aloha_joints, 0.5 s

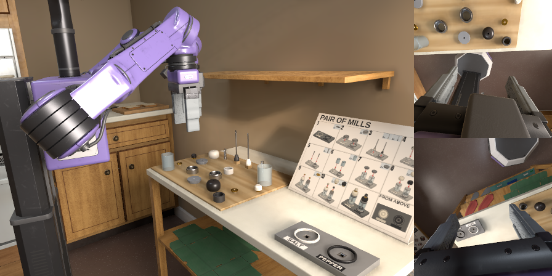R joints 83 99 132 130 0 -153 102, 300 -376 334, 1 0 -100, 0 100 0, 94. L joints 131 5 71 88 103 96 -137, 415 -68 308, 0 0 -100, 0 -100 0, 94. Torso joints 732. Base. Camera 96 -1072 475, 33 91 -24, 93 -36 -5
[2.292, 0.087, 1.239, 1.535, 1.798, 1.683, -2.393, 1.00, 1.442, 1.721, 2.306, 2.276, -0.006, -2.675, 1.787, 1.00, 0.732, 0.000, 0.000, 0.000]

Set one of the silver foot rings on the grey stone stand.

[2.291, 0.090, 1.238, 1.537, 1.797, 1.682, -2.393, 1.00, 1.441, 1.717, 2.305, 2.274, -0.009, -2.676, 1.788, 1.00, 0.732, 0.000, 0.000, 0.229]
